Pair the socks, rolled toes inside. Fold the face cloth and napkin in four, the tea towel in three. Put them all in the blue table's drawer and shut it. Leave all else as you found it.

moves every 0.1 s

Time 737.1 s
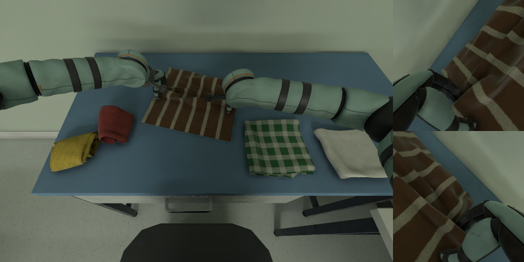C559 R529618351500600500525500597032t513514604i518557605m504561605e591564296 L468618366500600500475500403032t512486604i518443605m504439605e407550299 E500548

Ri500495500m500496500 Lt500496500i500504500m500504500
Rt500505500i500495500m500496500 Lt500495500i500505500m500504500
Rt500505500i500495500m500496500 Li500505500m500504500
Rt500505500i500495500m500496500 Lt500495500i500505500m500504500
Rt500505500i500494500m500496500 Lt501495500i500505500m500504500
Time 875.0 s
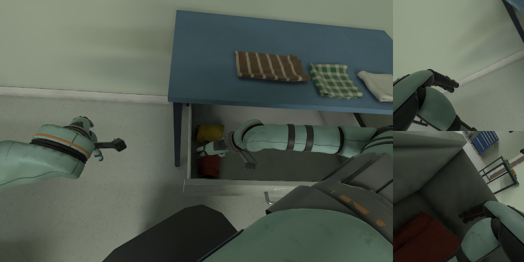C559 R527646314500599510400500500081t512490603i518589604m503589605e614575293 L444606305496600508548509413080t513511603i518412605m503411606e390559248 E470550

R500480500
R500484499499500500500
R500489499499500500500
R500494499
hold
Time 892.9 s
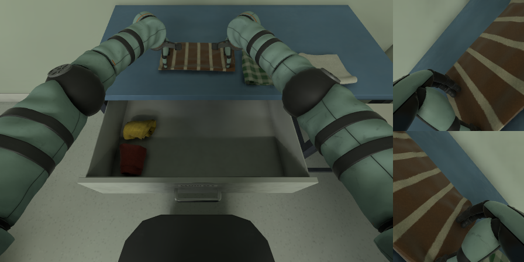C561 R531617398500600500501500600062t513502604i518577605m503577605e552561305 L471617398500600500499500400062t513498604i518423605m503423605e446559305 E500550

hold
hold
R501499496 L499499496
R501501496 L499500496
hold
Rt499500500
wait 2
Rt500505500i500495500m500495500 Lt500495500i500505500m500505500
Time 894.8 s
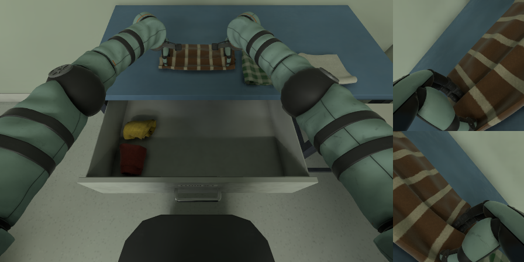C561 R531617399500600500501500600040t513512604i518563605m504566605e551560305 L471617398500600501499501400038t513486605i518438605m503434605e446559306 E500550

Rt500504500i500495500m500496500 Lt500496500i500505500m500505500
Rt500504500i500495500m500496500 Lt500496500i500505500m500505500
Rt500505500i500495500m500496500 Lt500495500i500505500m500505500
Ri500494500m500496500 Li500505500m500505500
Rt500505500i500494500m500496501 L499500497t499495500i500506500m500505500
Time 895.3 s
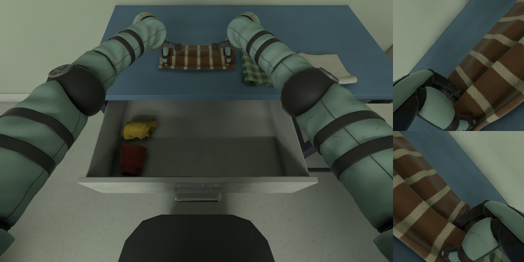C561 R531617399500600500501500600028t513517604i518556606m504559605e551560305 L471617398500600500499500400027t513483605i518445606m503441605e446559306 E500550

Rt500504500i500494500m500496501 Lt499494500i500506500m500505500
Rt500505500i500493499m500496500 Li500506500m500505500
Rt500505500i500493500m500495500 Lt500494499i500506499m500505500
Rt500505500i500494500m500495500 Lt500493499i500507499m500505500
Rt500506500i500493500m500495500 Li500506500m500505500
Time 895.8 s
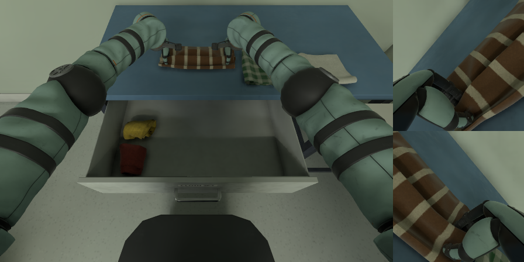C561 R531617399500600500501500600018t513521605i518550606m504554605e551560305 L471617398500600500499500400014t513477604i518453605m503448605e447559306 E500550

Rt500506500i500491499m500495500 L499500497i500505500m500505500
Rt499507500m500495500 Lt499496500i500506499m500505500
Rt499503499i500496498m500495499 Lt499495500i500507498m500505500
Rm500494500 Lt499494500m500505500
Rm500494500 Lt499498500m500506500
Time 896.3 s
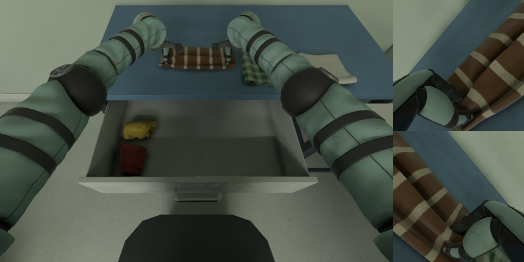C561 R531617399500600500501500600010t513522605i518542606m504547606e551560305 L471617398500600500499500400006t514475605i518458605m503454606e447559306 E500550

Ri500501500m500495500 Li499501499m500506499
Rm500494499 Li499500500m500507499
Ri500501500m500497499 Lt500490497i499504498m500503498
Rt501516496i499490496m500495497 Lt501478493i499512495m501506497
Rt502527490i498483491m500492495 Lt503468486i498519490m501509494
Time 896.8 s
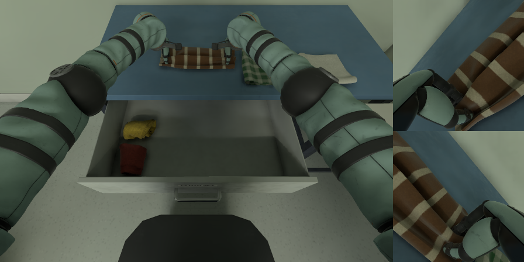C561 R531617399500600500501500600004t513524605i518539604m503542605e551560305 L471617398500600500499500400003t514474605i518459605m503458605e447559306 E500550

Rt504535485i497479488m501489494 Lt503466483i497521488m501510493
Lt503466483m501510494
Li497521488
Rt504532485i497479488
Rm502491495 Lt503466483
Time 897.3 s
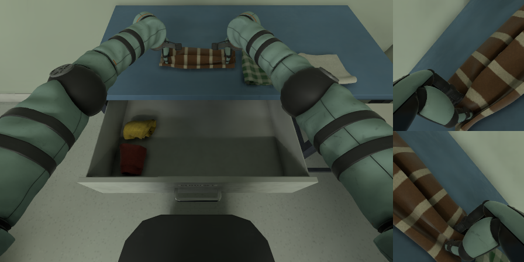C561 R531617399500600500501500600001t513526604i518539605m502540604e551560305 L471617398500600500499500400001t514473605i518459605m505459604e447559306 E500550

Rt504533485
hold
Rm500490495
hold
hold
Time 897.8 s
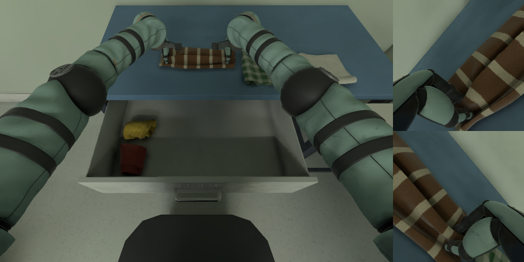C561 R531617399500600500501500600001t513526604i518539604m503539605e551560305 L471617398500600500499500400001t514473605i518459605m505459604e447559306 E500550

L499502497
Rt504534484
hold
hold
hold
hold
hold
R501503497
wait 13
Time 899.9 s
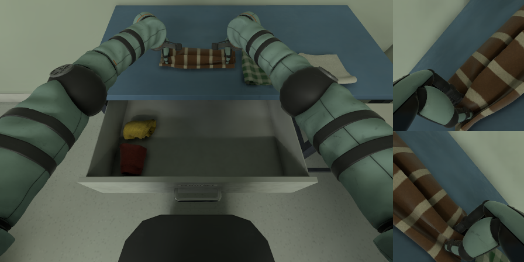C561 R531617399500600500501500600001t513526604i518539604m503539605e551560305 L471617398500600500499500400001t514473605i518459605m505459604e447559306 E500550

R501501497 L498500498
R501498496 L498498497
R501495496 L499494497
R501491496 L499490496
R500487495 L499487495
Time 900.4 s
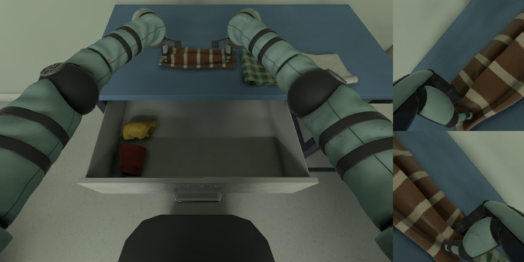C561 R531615398500600500501500600001t513526604i518539605m503539605e555561304 L471615397500600500499500400001t514473605i518459605m505459605e443559305 E500550

R501486494 L499486495
R501486495 L499486495
R501487496 L500487495
R500487496 L500488496
R500488496 L499488496
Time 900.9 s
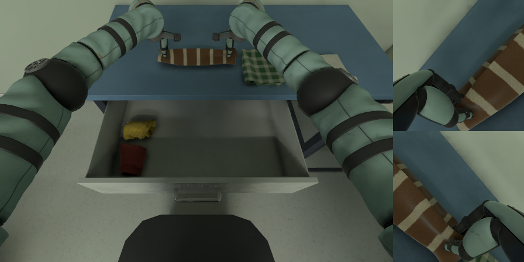C561 R531608397500600500501500600001t513526604i518539605m503539605e560561305 L471608397500600500499500400001t514473605i518459605m505459605e439557306 E500550

R501488496 L500487496
R500488496 L500488497
R500490496 L499491497
R500493497 L500493497
L500496497
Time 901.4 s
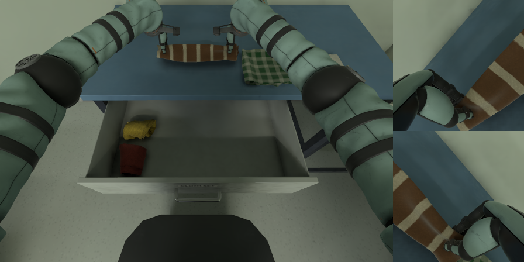C561 R531604397500600500501500600001t513526604i518539605m503539605e562559305 L471604397500600500499500400001t514473605i518459605m505459605e437555306 E500550

hold
hold
hold
hold
hold
hold
R501498497
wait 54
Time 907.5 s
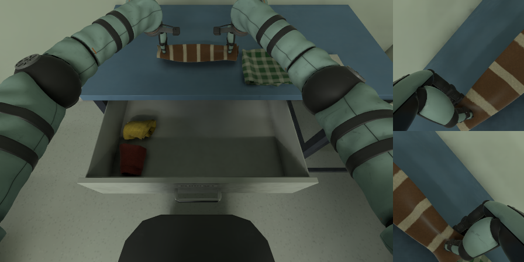C561 R531604397500600500501500600001t513526604i518540605m503539605e562559305 L471604396500600500499500400001t514473605i518459605m505459605e437555306 E500550

R500496497 L500496497
R500493497 L500493497e503494501
R501490496 L499489497
R501488495 L499487496
R501486494 L500486495
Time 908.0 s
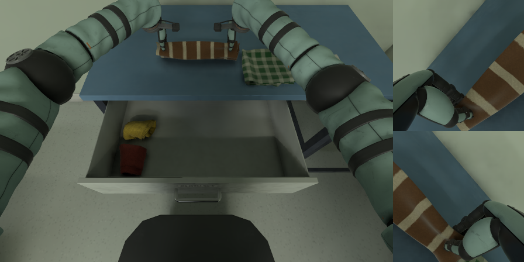C561 R531601396500600500501500600001t513526604i518540605m503539605e563559305 L471601396500600500499500400001t514473605i518459605m505459605e435552306 E500550

R500486494 L499486494
R500486493e506495501 L499486493
R501486492e508495501 L500486493
R501487491e506498500 L500487492
R500488490e505499499 L500488491
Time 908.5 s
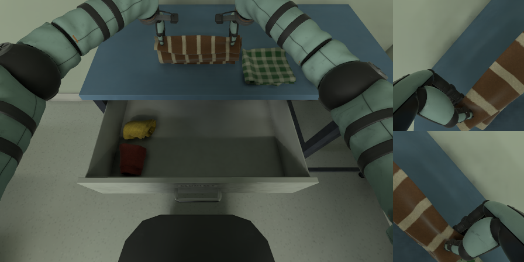C561 R531594393500600500501500600001t513526604i518540605m503539605e568557305 L471594393500600500499500400001t514473605i518459605m505459605e430550306 E500550

R500490489 L499489489
R500490489 L499490488
R500491488 L500491488
R501492489 L500492489
R500494491 L499494491
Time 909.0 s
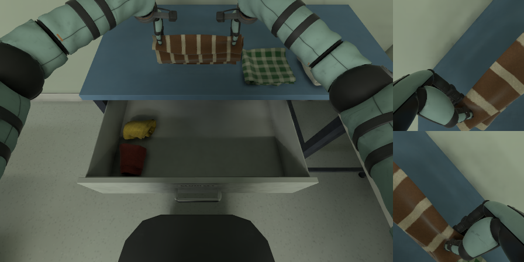C561 R531589387500600500501500600001t513526604i518540605m503539605e574558304 L471589388500600500499500400001t514473605i518459605m505459605e424548305 E500550

R500496493 L500496493
hold
hold
L500498498
R500497498
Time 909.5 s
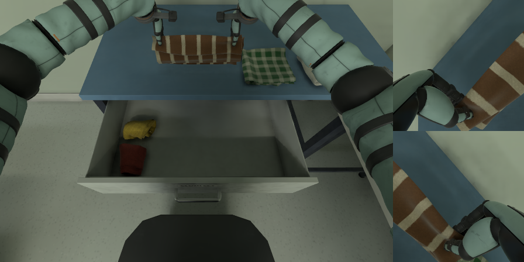C561 R531589386500600500501500600001t513526604i518540605m503539605e575558304 L471589387500600500499500400001t514473605i518459605m505459605e423548305 E500550

hold
hold
hold
R500499499 L500498499
R500499500 L500499500
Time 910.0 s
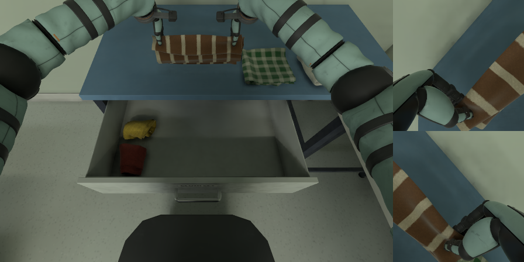C561 R531589386500600500501500600001t513526604i518540605m503539605e575558304 L471589387500600500499500400001t514473605i518459605m505459605e423548305 E500550

hold
hold
hold
hold
hold
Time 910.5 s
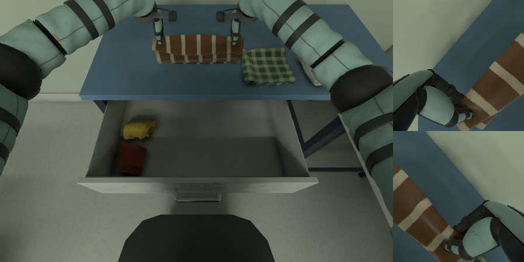C561 R531589387500600500501500600001t513526604i518540605m503539605e574558304 L471589387500600500499500400001t514473605i518459605m505459605e423548305 E500550

hold
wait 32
R500498494 L499498494
R500498489 L499498489
R500498484 L499498484
R499498480 L499498480
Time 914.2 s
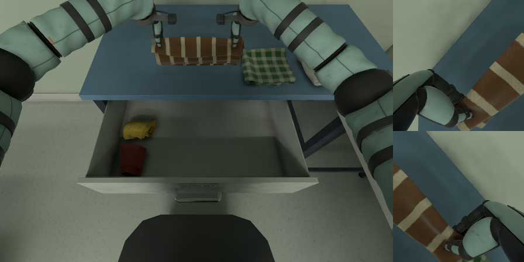C561 R531589383500600500501500600001t513526604i518540605m503539605e577560302 L470589383500600500499500400001t514473605i518459605m505459605e420549304 E500550

R499498477 L499498477
R499499476 L499498476
R499498476 L499498476
R499499475 L498499476
R499498475 L498499475
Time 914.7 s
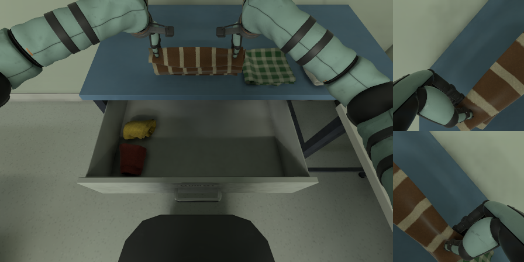C561 R530589370500600501501499600001t513526604i518540605m503539605e585564299 L470589371500600501499501400001t514473605i518459605m505459605e410549300 E500550

R499498476 L499498475
R499498476 L499499476e489496495
R499499476 L498499476
R499499476 L498498476
R498499476 L498499476
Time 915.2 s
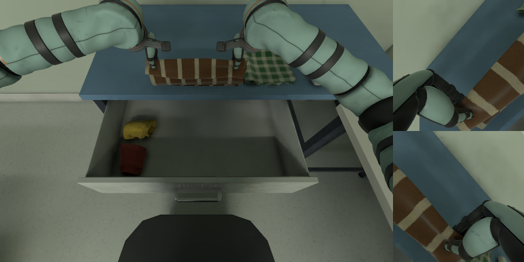C561 R529588359500600501501499600001t513526604i518540605m503539605e591565296 L469589359500600501499501400001t514473605i518459605m505459605e403547297 E500550

R498500476500500500500 L498500476
R498501476 L498501476500500500500
R498503476500500500500 L498503476
R499504477501500500500 L499504477501500500500
R499506477 L498506478
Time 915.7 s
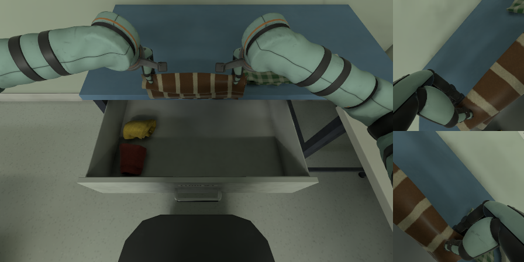C561 R528590345500600502501498600001t513526604i518540605m503539605e595567293 L468590345500600502499502400001t514473605i518459605m505459605e397547293 E500550

R498508478501500500500 L498508478501500500500
R498510479502500500500 L498510479502500500500
R498512481502500500500 L498512481503500500500
R499515486503500500500 L499515486503500500500
R500518491504500500500 L499519491503500501500
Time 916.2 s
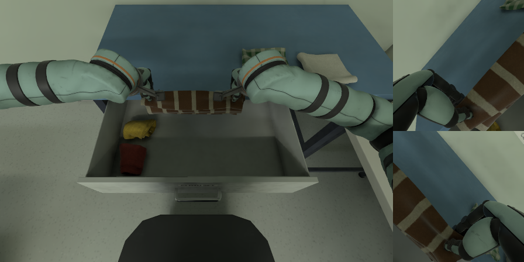C561 R527598335500600507501493600001t513526604i518540605m503539605e598572290 L467597336500600507499507400001t514473605i518459605m505459605e394551290 E500550

R500521496503500500500 L500521495503500501500
R500522499503500500500 L501521498504500500500
R500522499504500500500 L500522500504500500500
R500521499504500500500 L500522500503500500500
R500521500503500500500 L500522500503500500500
